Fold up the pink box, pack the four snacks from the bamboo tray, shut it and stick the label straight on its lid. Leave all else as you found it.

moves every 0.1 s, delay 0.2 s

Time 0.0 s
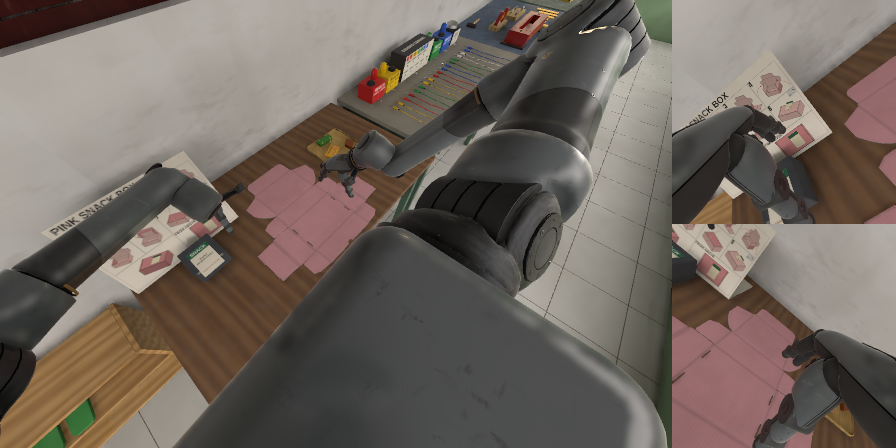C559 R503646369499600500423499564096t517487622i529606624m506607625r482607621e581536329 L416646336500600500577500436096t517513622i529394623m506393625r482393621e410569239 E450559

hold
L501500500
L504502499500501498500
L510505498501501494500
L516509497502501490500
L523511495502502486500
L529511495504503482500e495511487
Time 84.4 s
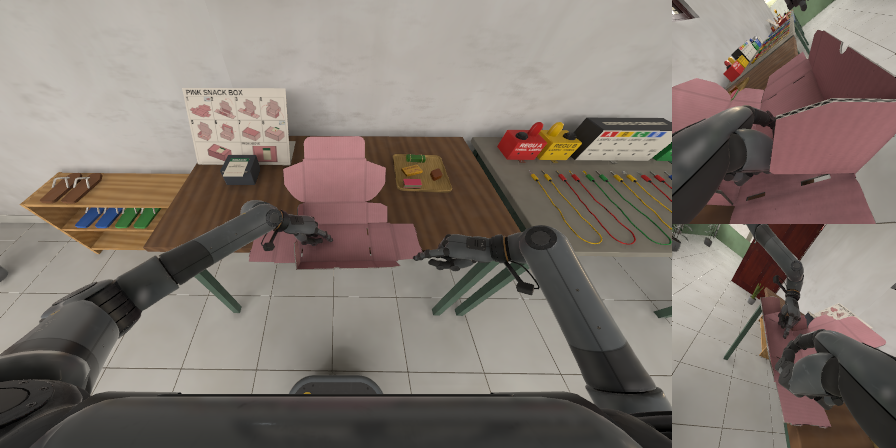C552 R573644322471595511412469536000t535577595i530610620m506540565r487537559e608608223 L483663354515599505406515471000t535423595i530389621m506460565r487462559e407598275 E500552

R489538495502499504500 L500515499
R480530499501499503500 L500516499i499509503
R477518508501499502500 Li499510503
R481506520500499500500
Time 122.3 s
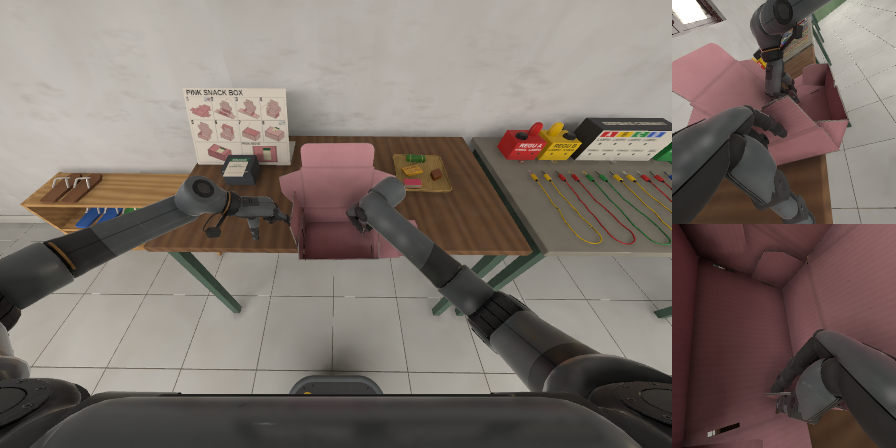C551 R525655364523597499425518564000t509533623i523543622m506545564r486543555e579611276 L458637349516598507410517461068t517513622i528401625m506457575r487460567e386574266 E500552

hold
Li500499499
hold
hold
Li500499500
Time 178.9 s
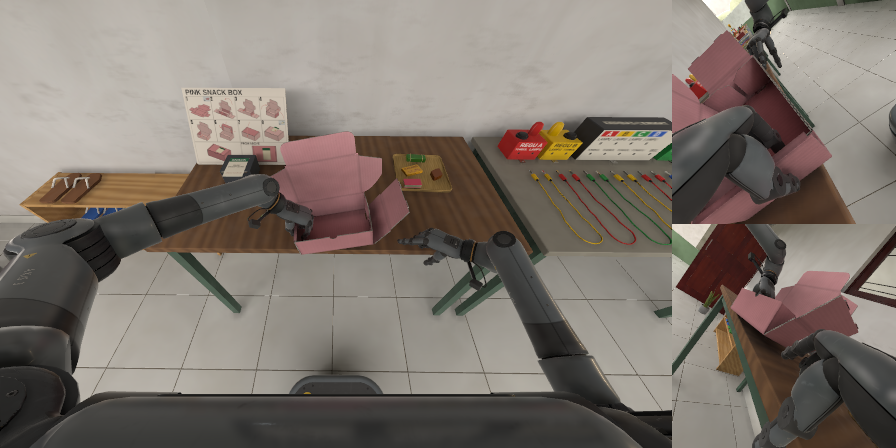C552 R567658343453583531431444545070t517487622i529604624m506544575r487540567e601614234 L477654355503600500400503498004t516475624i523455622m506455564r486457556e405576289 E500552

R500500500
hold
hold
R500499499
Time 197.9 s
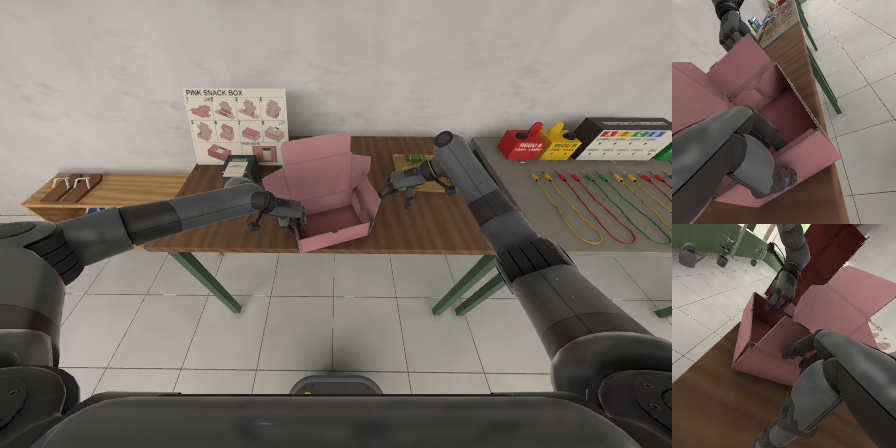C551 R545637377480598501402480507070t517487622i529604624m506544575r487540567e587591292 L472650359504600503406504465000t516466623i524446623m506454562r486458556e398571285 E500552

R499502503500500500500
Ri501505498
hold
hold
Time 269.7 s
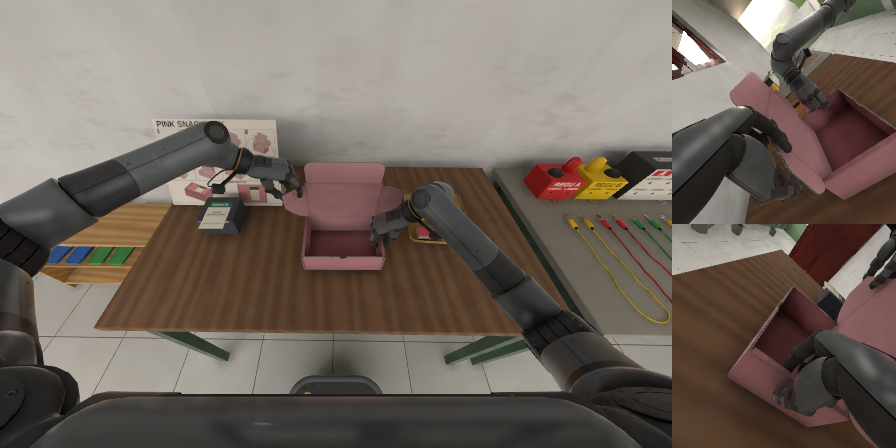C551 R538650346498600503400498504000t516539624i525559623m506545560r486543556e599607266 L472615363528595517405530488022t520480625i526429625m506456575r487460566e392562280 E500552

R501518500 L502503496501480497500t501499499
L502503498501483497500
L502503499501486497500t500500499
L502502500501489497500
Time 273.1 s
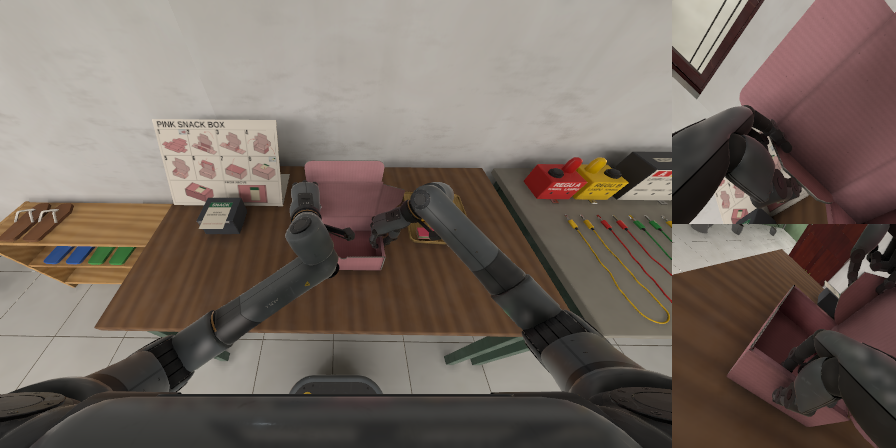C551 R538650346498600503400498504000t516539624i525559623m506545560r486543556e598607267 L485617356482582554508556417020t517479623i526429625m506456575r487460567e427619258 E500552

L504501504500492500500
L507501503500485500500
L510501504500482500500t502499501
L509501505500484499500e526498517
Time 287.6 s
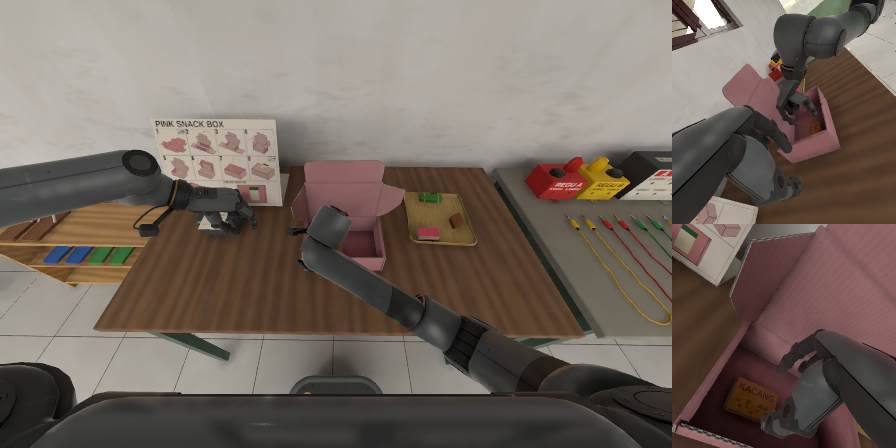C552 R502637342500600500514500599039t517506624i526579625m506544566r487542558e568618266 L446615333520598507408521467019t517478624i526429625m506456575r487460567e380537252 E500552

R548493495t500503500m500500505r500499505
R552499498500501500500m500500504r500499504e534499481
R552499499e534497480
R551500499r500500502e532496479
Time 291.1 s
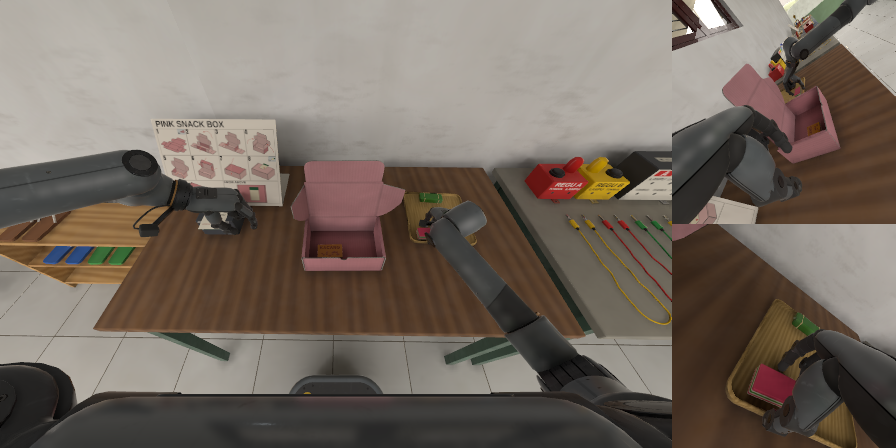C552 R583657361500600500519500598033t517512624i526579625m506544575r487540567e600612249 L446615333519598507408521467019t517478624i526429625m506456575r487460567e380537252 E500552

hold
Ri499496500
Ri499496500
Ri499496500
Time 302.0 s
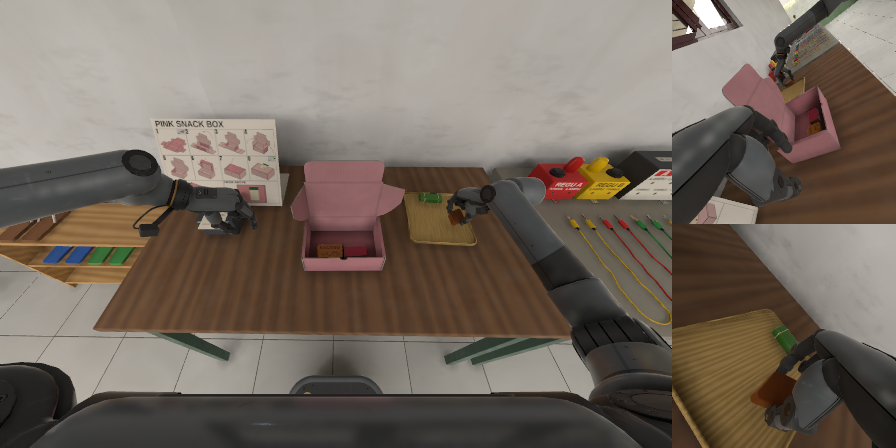C552 R601646370500600501472499596025t516516623i526570625m506545565r487542558e611600257 L446615333519598507408521467019t517478624i526429625m506456575r487460567e379537252 E500552

R454487473499507501500
R454487473499507500500
R454487473500508500500
R455487473500508501500
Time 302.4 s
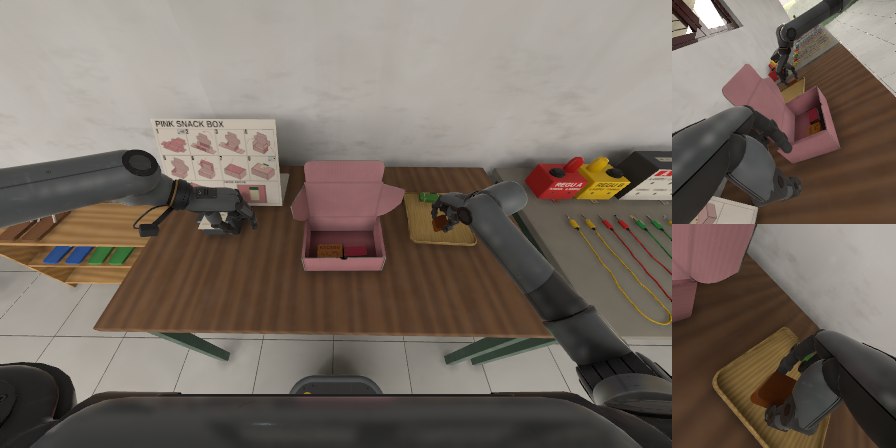C552 R581640358500600500483500599025t516516623i526570625m506545565r487542558e609605248 L446615333519598507408521467019t517478624i526429625m506456575r487460567e380537252 E500552

R455487473500507501500
R454487473499507500500
R454488475499507500500
R451490481499507500500
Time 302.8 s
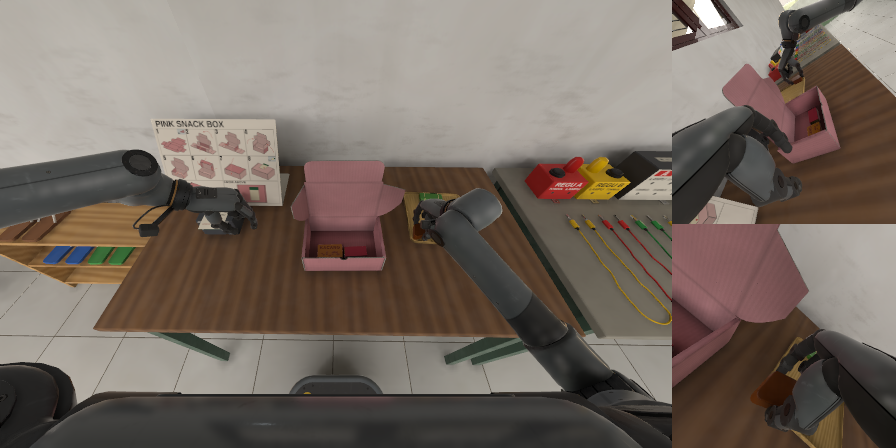C552 R565635348500600501493499600025t516516623i526570625m506545565r487542558e605610244 L446615333519598507408521467019t517478624i526429625m506456575r487460567e380537252 E500552

R448493488500507500500
R447497496500507500500
R446500502499508500500
R448504506499507500500
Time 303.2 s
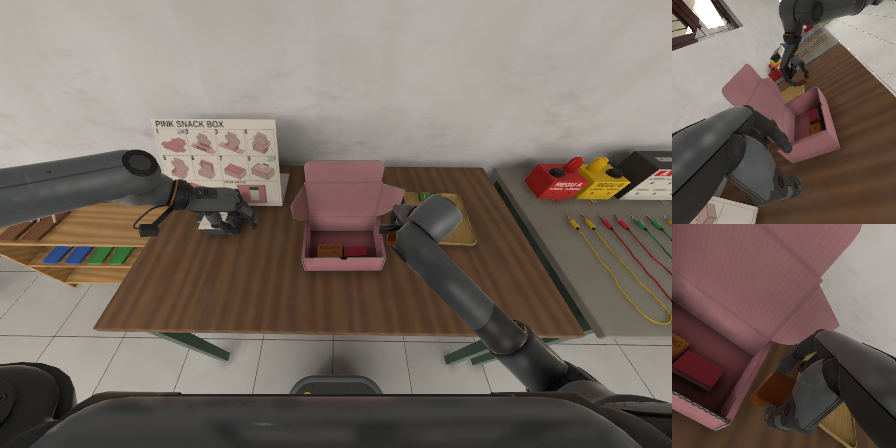C552 R543632340500600501504499600025t516516623i526570625m506545565r487542558e596615247 L446615333519598507408521467019t517478624i526429625m506456575r487460567e380537252 E500552

R453510508500506500500e468504524
R470523512e481501514
R486534514500502501500e492501504
R497536510
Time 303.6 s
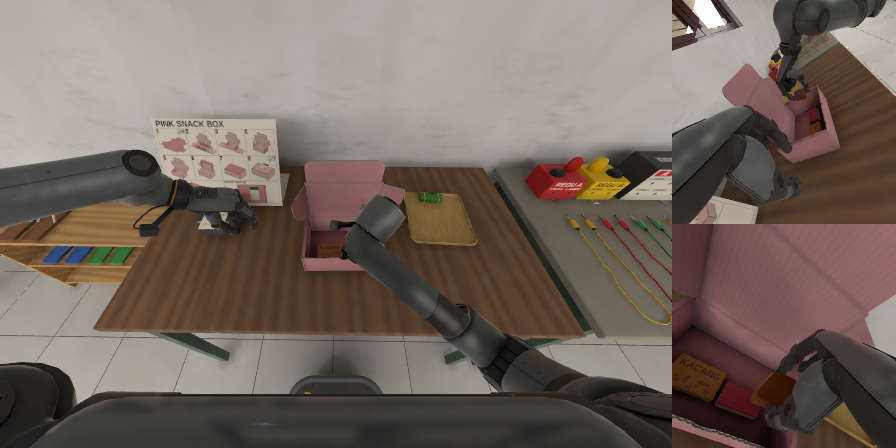C552 R522635343500600500514500599025t516516623i526570625m506545565r487542558e581619258 L446615333519598507408521467019t517478624i526429625m506456575r487460567e380537252 E500552

R501531505
R502518501
hold
hold
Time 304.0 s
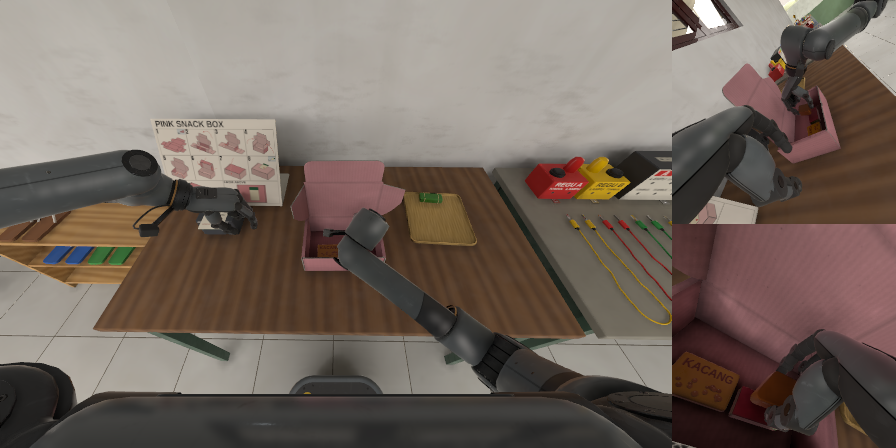C552 R520649347499600500515500599025t516516623i526570625m506545565r487542558e579619258 L446615333519598507408521467019t517478624i526429625m506456575r487460567e379537251 E500552

hold
R500500500
R500500500
R500501500
R500503500
R500504500
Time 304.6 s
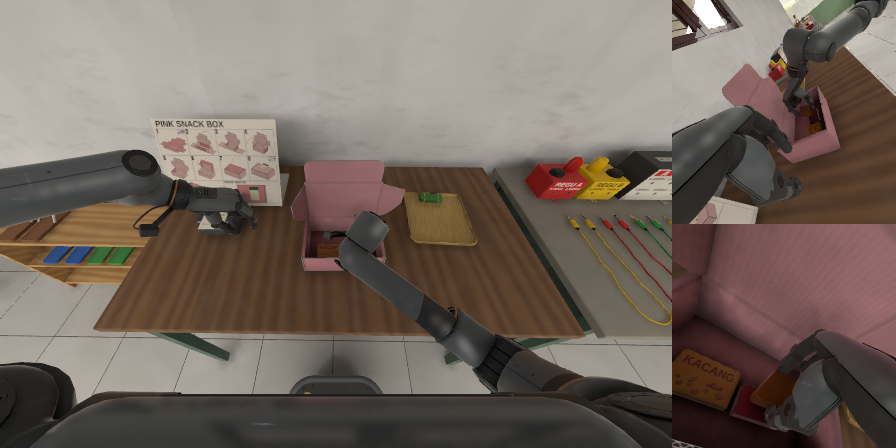C552 R520649347499600500515500599025t516516623i526570625m506545565r487542558e579619258 L446615333519598507408521467019t517478624i526429625m506456575r487460567e380537252 E500552

R500505500
R500505500
R500505500
R500505500
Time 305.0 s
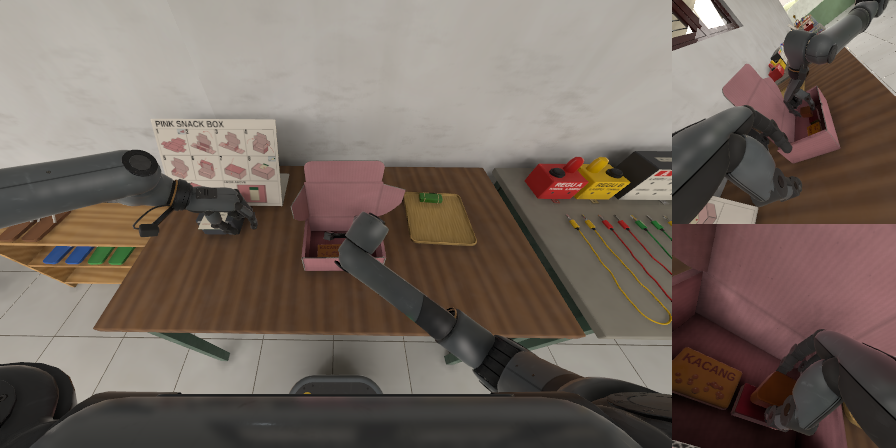C552 R520651347499600500515500599025t516516623i526570625m506545565r487542558e579620257 L446615333519598507408521467019t517478624i526429625m506456575r487460567e380537252 E500552

R500505499
R500504499
hold
hold
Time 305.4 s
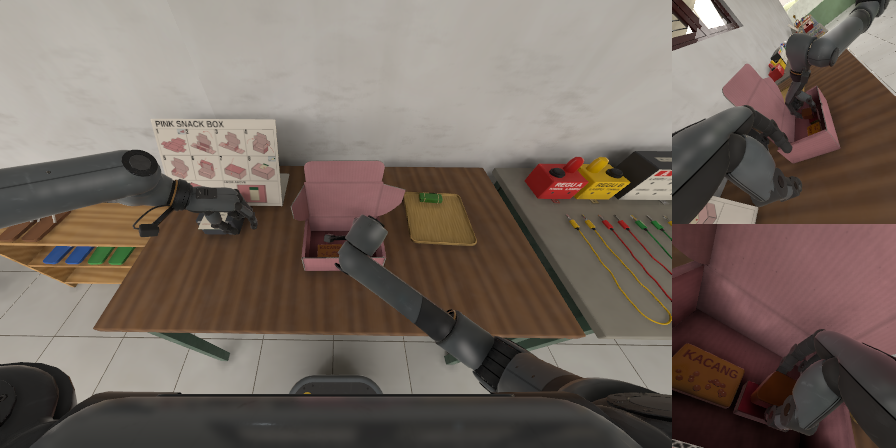C552 R520653347499600500515500599025t516516623i526570625m506545565r487542558e579620257 L446615333519598507408521467019t517478624i526429625m506456575r487460567e380537252 E500552

R501496500t502505500i500495499
R501490500t501502500i500498500
R500476498t500499500i500501500
R501463495i500501500
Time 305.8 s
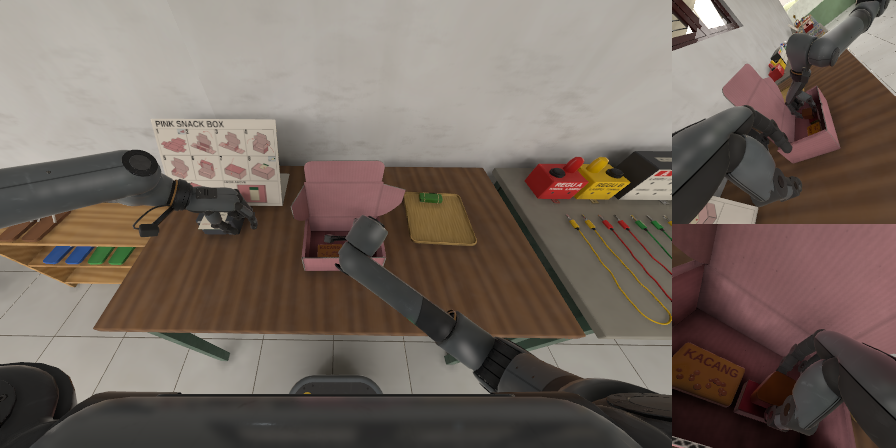C552 R520652347499600500515500599025t517516623i526570625m506545565r487542558e579620257 L446615333519598507408521467019t517478624i526429625m506456575r487460567e380537252 E500552

R507455489t499498500i500502500e505497505
R517457485500500499500t499498500i500502500e512496500
R534473488500501499500t500495500i501507500m500500502r500499501
R549489493i501509500m500499505r500499505
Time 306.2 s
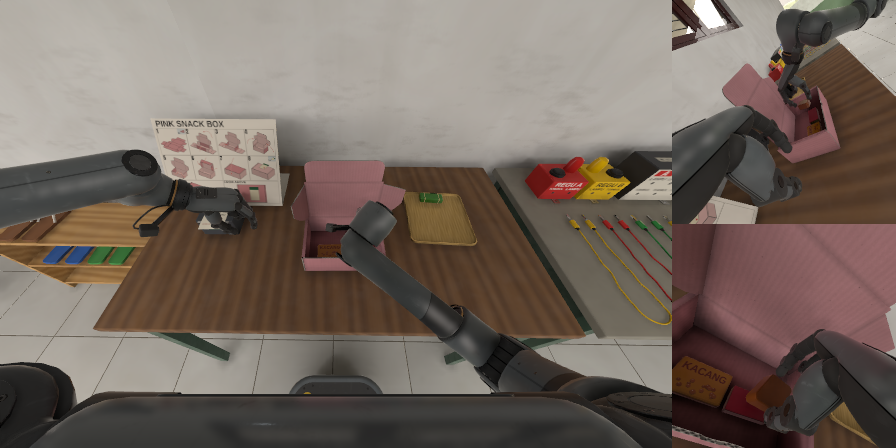C552 R524635342499600501515500599029t516514623i526573625m506545565r487542558e582619258 L446615333520598507408521467019t517478624i526429625m506456575r487460567e380537252 E500552

R556498496499502500500t501498500m500499507r500498506
R555500501r500499506
R549502514500502500500t500501500m500500504r500500504
R543505528m500500503r500500503
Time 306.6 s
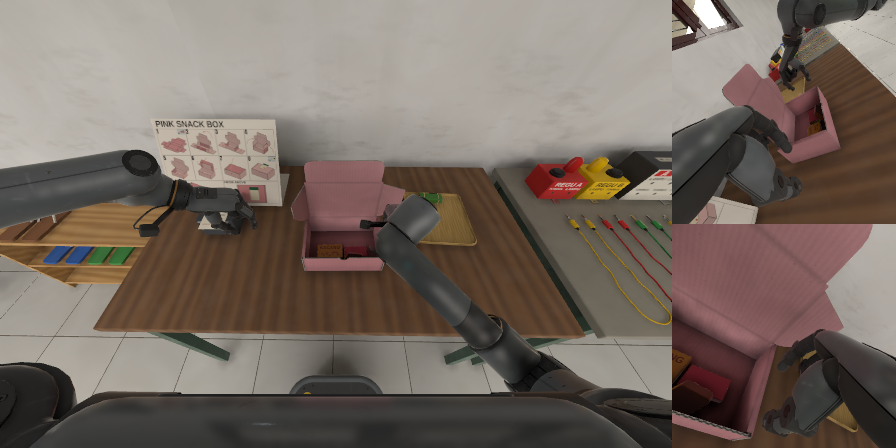C552 R543632341499600500517500598036t517510623i527581625m506544571r487540563e590618251 L446615333519598507408521467019t517478624i526429625m506456575r487460567e379537252 E500552

R538507539500502499500e510490516
R534508544500502499500e506489523
R533507546501502500500e503489526
R532507545501502500500
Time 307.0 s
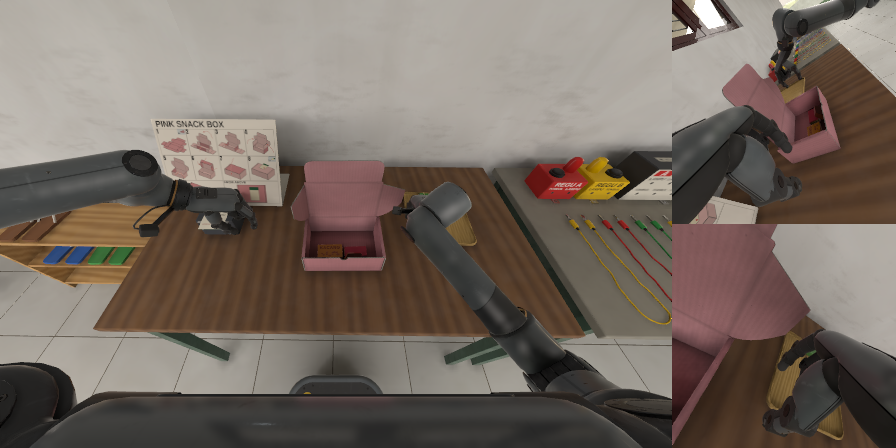C552 R563635356500600500520500598035t517511623i527581625m506544575r487540566e597613254 L446615333519598507408521467019t517478624i526429625m506456575r487460567e380537252 E500552

R532507545
R531507546501502500500
R532508547501502500500
R532508546501502500500
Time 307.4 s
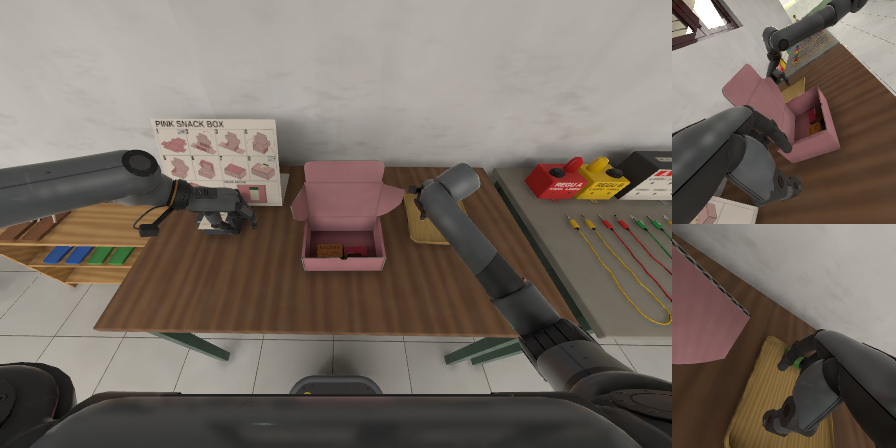C552 R575637373500600500522500598035t517511623i527581625m506544575r487540567e597609263 L446615333519598507408521467019t517478624i526429625m506456575r487460567e380537252 E500552

R532508545
R530507544501502499500
R526506539
R521504531501501499500
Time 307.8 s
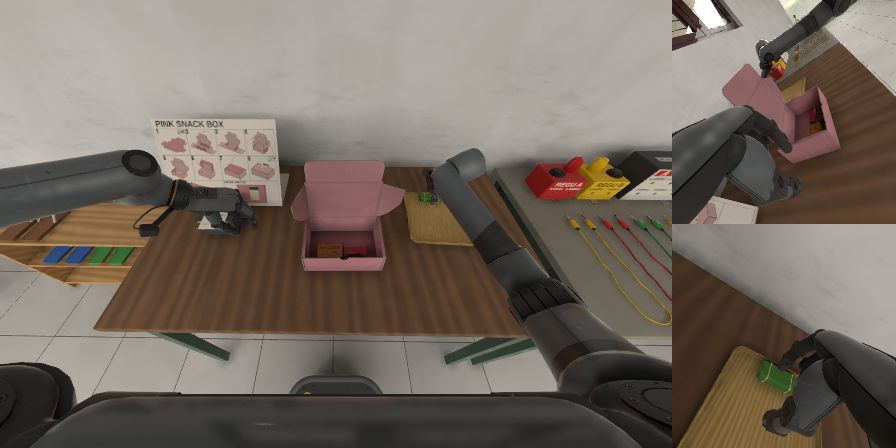C552 R588641392499600500524500597035t517511623i527581625m506544575r487540567e594602277 L446615333519598507408521467019t517478624i526429625m506456575r487460567e380537252 E500552

R511502517
R503501506
hold
hold
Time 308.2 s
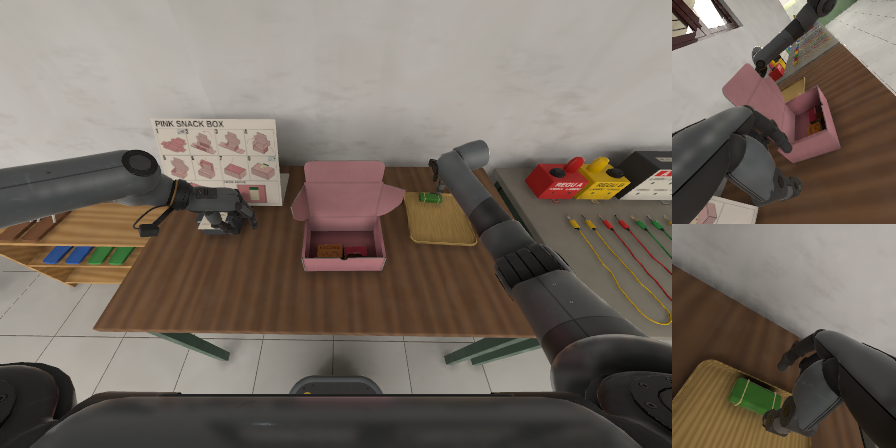C552 R596642403500600500525500597035t517511623i527581625m506544575r487540567e588593289 L446615333519598507408521467019t517478624i526429625m506456575r487460567e380537251 E500552

R499509499
R499518499500501500500
R499521498
R499519499
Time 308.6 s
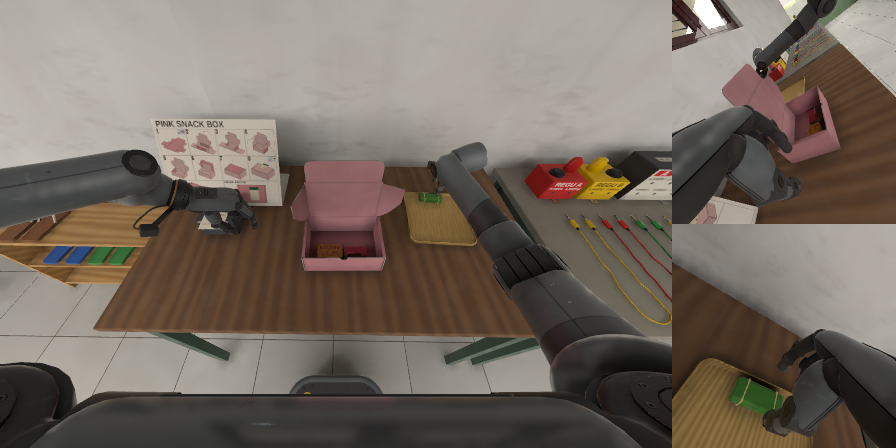C552 R595646403500600500526500597035t517511623i527581625m506544575r487540567e587593289 L446615333519598507408521467019t517478624i526429625m506456575r487460567e380537252 E500552

R500518499
R500516500
R500514500
R500512500
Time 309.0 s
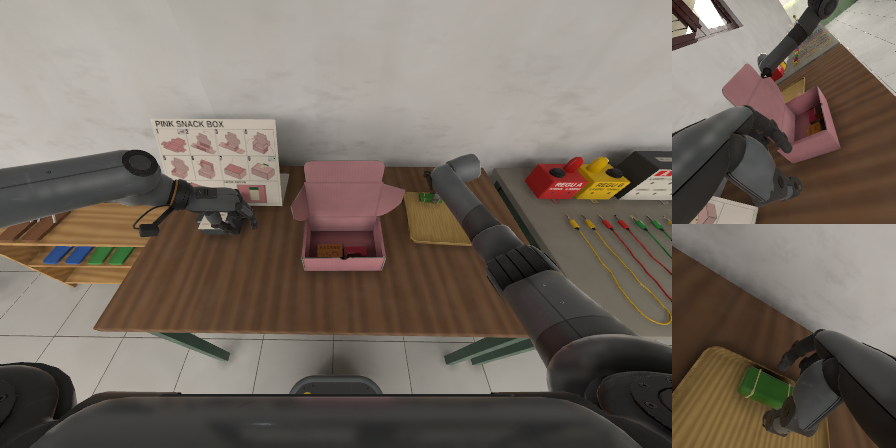C552 R595654403500600500526500596035t517511623i527581625m506544575r487540567e584594290 L446615333519598507408521467019t517478624i526429625m506456575r487460567e380537252 E500552

R500507500
hold
hold
hold
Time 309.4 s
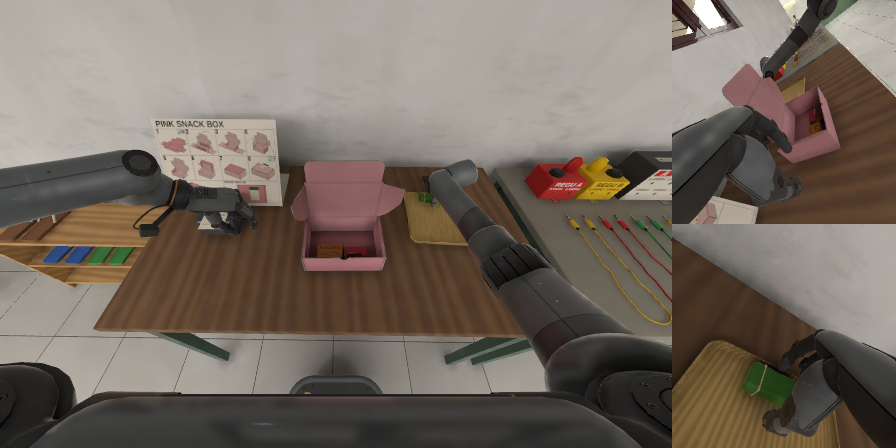C552 R595657403500600501526499597035t517511623i527581625m506544575r487540567e583594291 L446615333519598507408521467019t517478624i526429625m506456575r487460567e380537252 E500552

R500501497t500502500i500497500
R500500494t500505500i499495500
R500501493i500499500
R500502493t500504500i500501500
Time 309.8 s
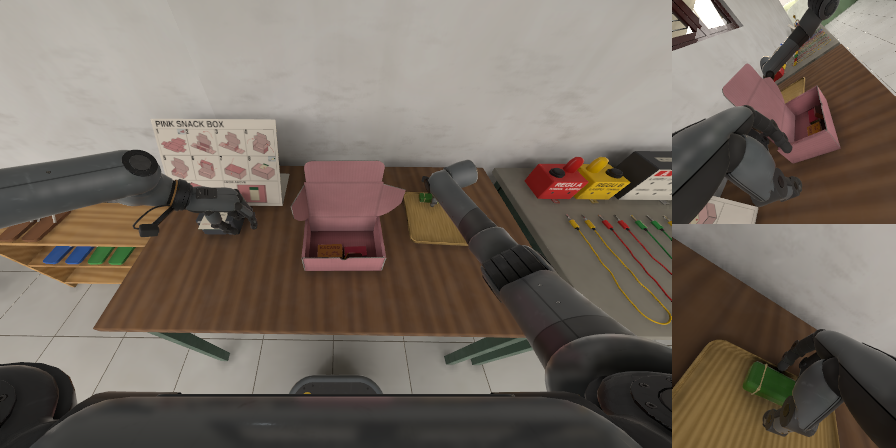C552 R595657402500600501526499597034t517512623i527581625m506544575r487540567e583595290 L446615333519598507408521467019t517478624i526429625m506456575r487460567e380537252 E500552

R499504494t500503500i500501500
R500505496t500503500i500500499
R500505497t500503500i500500499
Rt500503500i500499500
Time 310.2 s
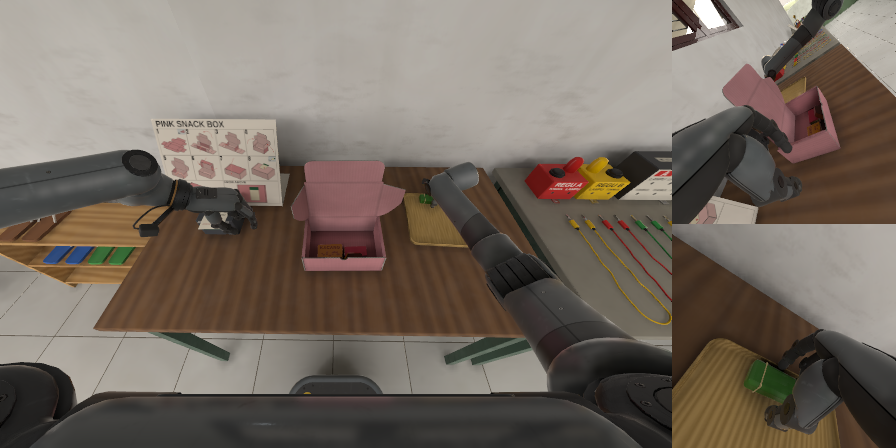C552 R595657400500600501526499596031t517517624i527585625m506544575r487540567e585597287 L446615333519598507408521467019t517478624i526429625m506456575r487460567e380537252 E500552

Rt500503500i500499501
Rt500503500
hold
Rt500502500i500499500
Rt500502500
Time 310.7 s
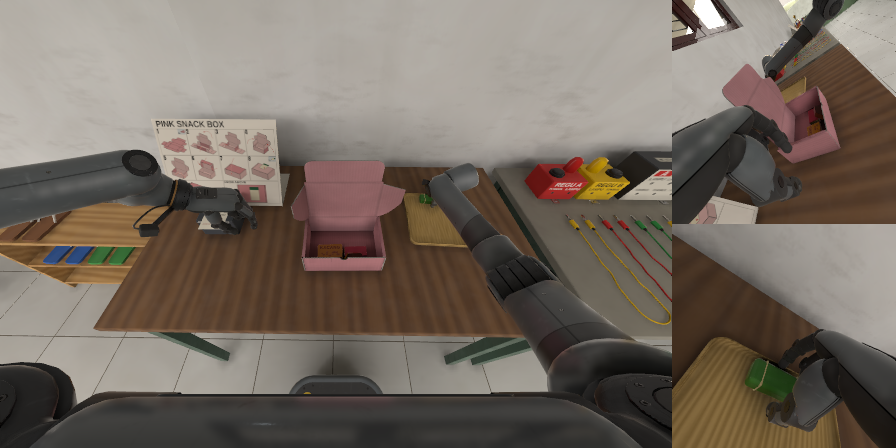C552 R595657400500600502526498596027t517521624i527586625m506544575r487540567e586598286 L446615333520598507408521467019t517478624i526429625m506456575r487460567e380537252 E500552

Rt500502500
Rt500502500
Rt500502500
Rt500503500
hold
Rt500503500
hold
Rt500502500
Rt500502500
hold
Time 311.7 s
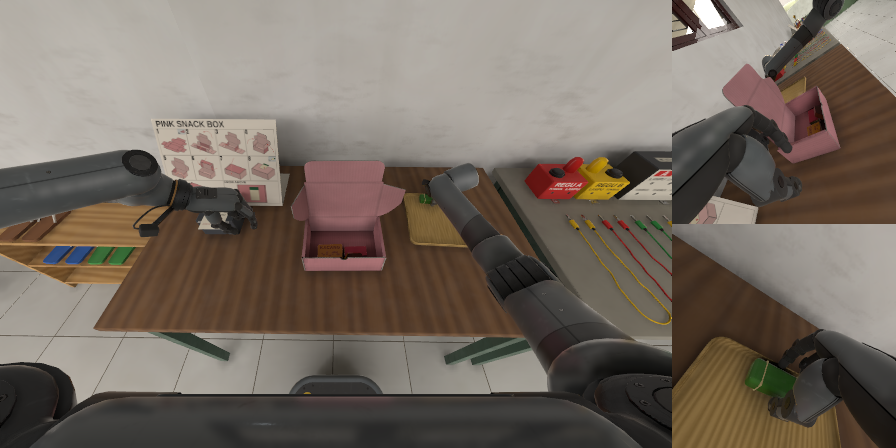C552 R595657400500600502526498596020t517528624i527586625m506544575r487540567e586598286 L446615333520598507408521467019t517478624i526429625m506456575r487460567e380537252 E500552

Rt500502500
hold
Rt500502500
Rt500502500
Rt500502500
Rt499502500
Rt499503500
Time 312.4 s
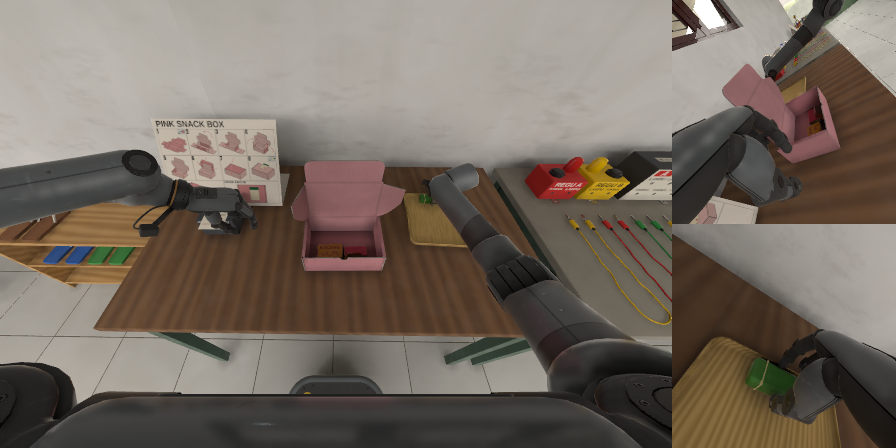C552 R595657400500600502526498596017t517531624i527586625m506544575r487540567e586598286 L446615333520598507408521467019t517478624i526429625m506456575r487460567e380537252 E500552

hold
Rt500503500
Rt500503500
Rt500503500
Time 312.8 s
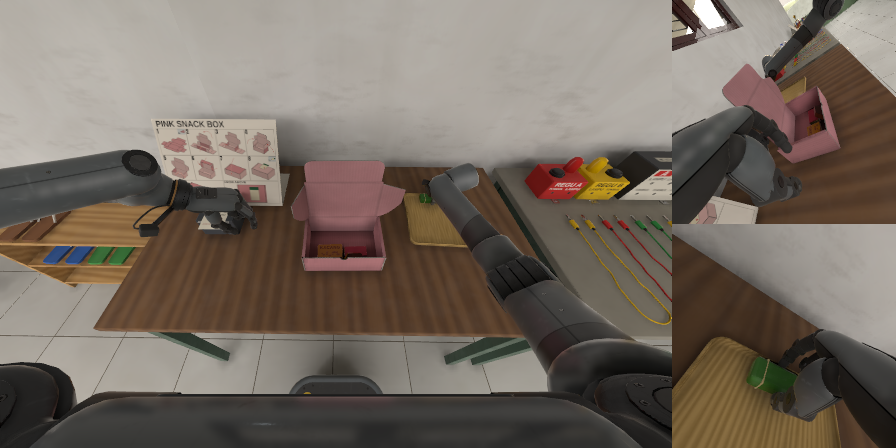C552 R595657400500600502526498596014t517534624i527586625m506544575r487540567e586598286 L446615333520598507408521467019t517478624i526429625m506456575r487460567e380537252 E500552

Rt500503500
Rt500503500
R500502499t501501499i500497500
R500500499t501504498i499492500m500500498r500500498
R500499500t501504498m500500497r500500497
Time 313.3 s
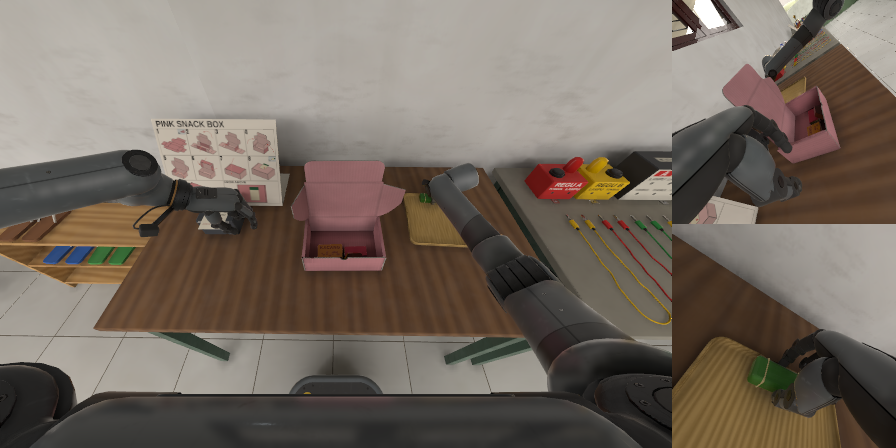C552 R595657400500600501526499596012t517537624i527587625m506544575r487540567e586598286 L446615333520598507408521467019t517478624i526429625m506456575r487460567e380537252 E500552

R500498500m500500497r500500497
R500495499m500500497r500500497
R500492499m500500497r500500497
R500488500t501505499m500500497r500500497
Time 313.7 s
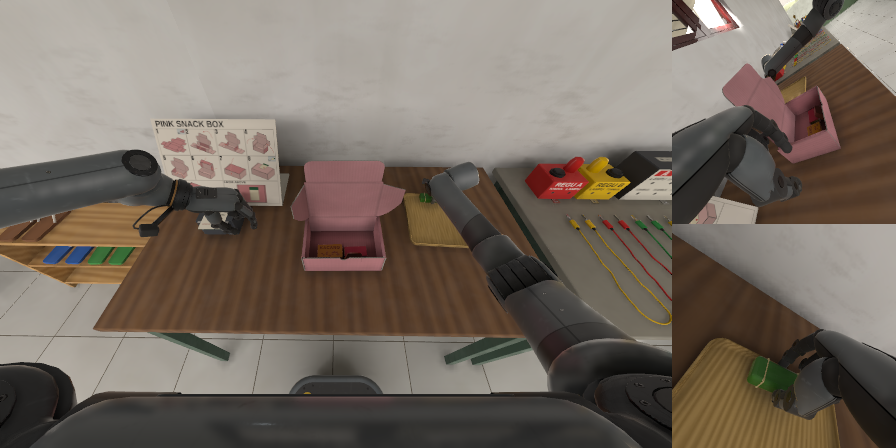C552 R595656399500600500526500596011t517537623i527584625m506544571r487540563e586598286 L446615333519598507408521467019t517478624i526429625m506456575r487460567e380537251 E500552

R500486500m500500497r500500497
R500485500
R500486500m500500497r500501498
R500491500
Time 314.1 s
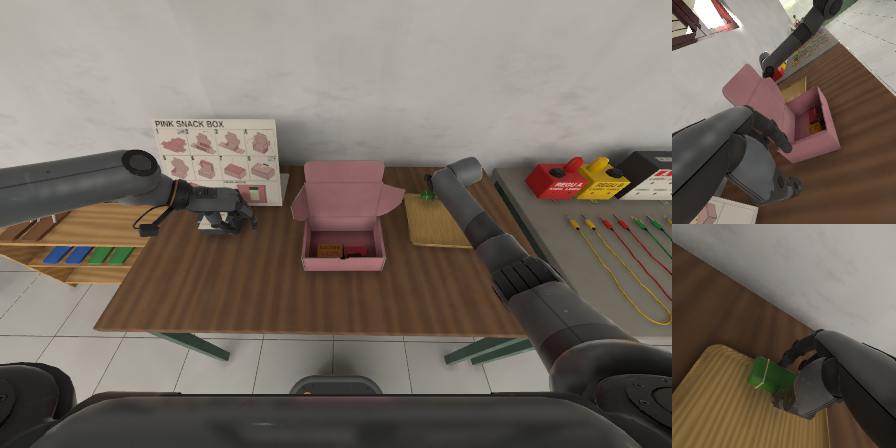C552 R595651399500600500526500596011t517536623i527584625m506544567r487540559e588597285 L446615333519598507408521467019t517478624i526429625m506456575r487460567e380537252 E500552

R500496500
hold
hold
R493498491e508505491
R485495480500499500500
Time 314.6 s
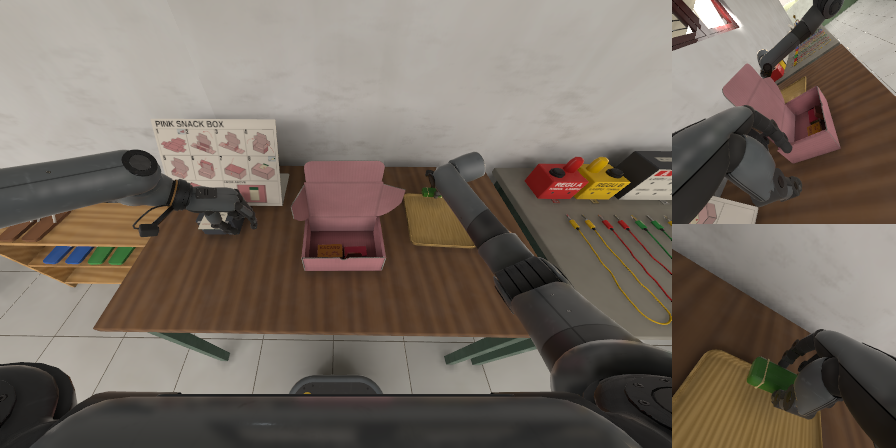C552 R595648399500600500526500596011t517536623i527584625m506544565r487541558e588597285 L446615333519598507408521467019t517478624i526429625m506456575r487460567e380537252 E500552

R477492469
R473489463500499501500
R470488459
R469488458499499500500
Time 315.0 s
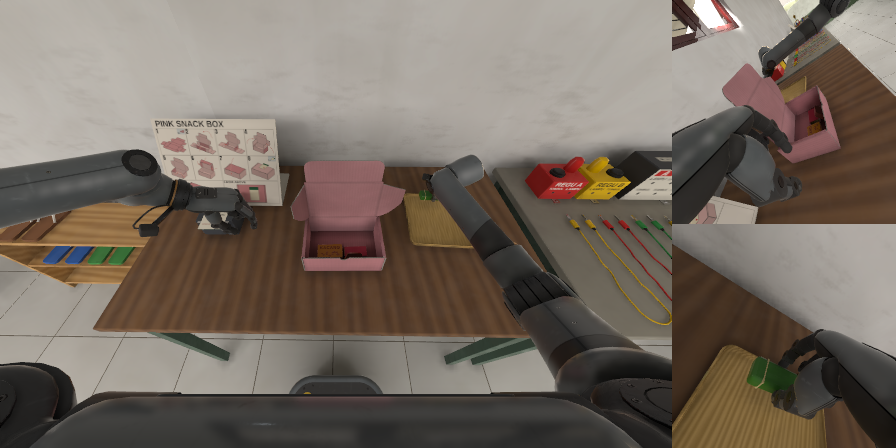C552 R588646390500600501525499597011t517537623i527584625m506544565r487541558e594604274 L446615333519598507408521467019t517478624i526429625m506456575r487460567e379537252 E500552

R469489459499498500500
R469489459
R469488458
R469488458499499500500
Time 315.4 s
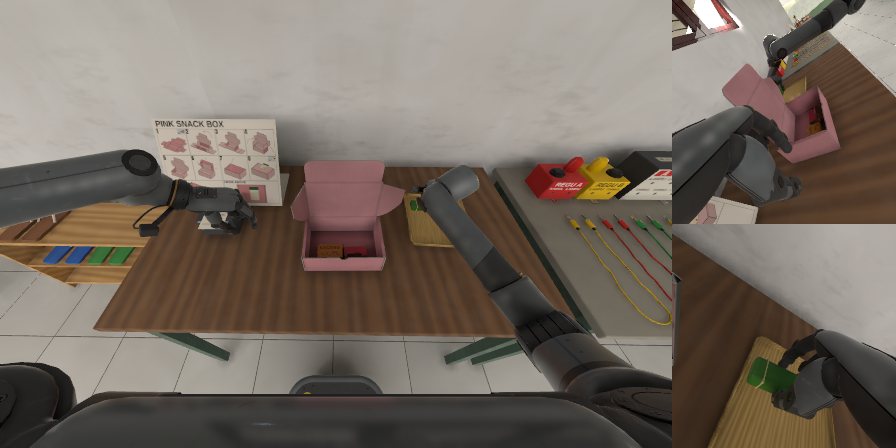C552 R577641374500600501524499597011t517536623i527584625m506544565r487541558e596609264 L446615333520598507408521467019t517478624i526429625m506456575r487460567e380537252 E500552

R469488458499498500500
R469488459e500506479
R468489460499498501500e499506481
R467490463
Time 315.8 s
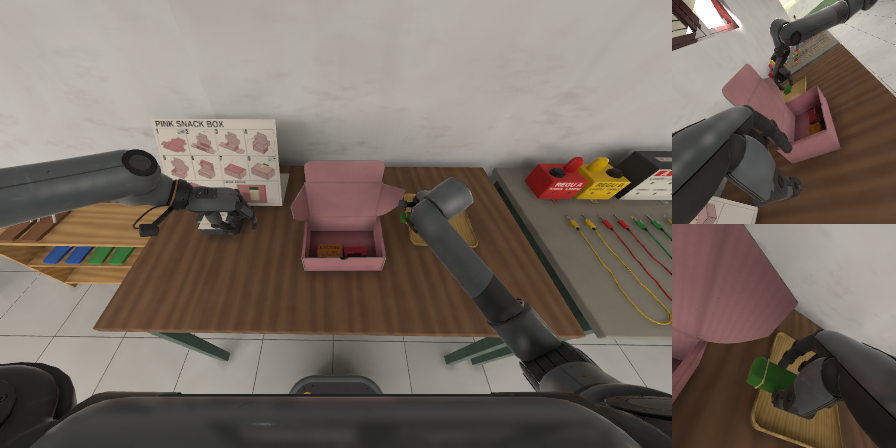C552 R564636357500600501522499597011t517536623i527584625m506544565r487541558e596614253 L446615333520598507408521467019t517478624i526429625m506456575r487460567e380537252 E500552

R460492471499499500500
R453495482500499500500
R449498492500498500500
R448500497
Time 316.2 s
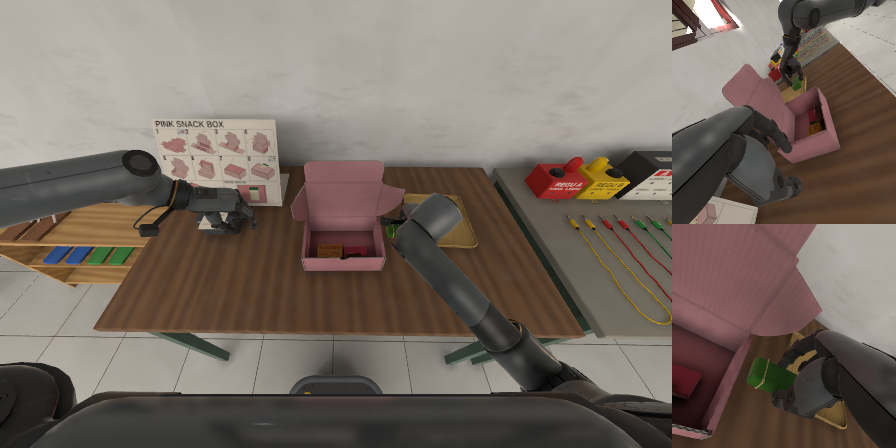C552 R547632341500600501520499598011t517536623i527584625m506544565r487541558e591618249 L446615333519598507408521467019t517478624i526429625m506456575r487460567e379537252 E500552

R448500499499499500500
R448500499e471502523
R448500499500498501500e471500522
R449501499e470500519
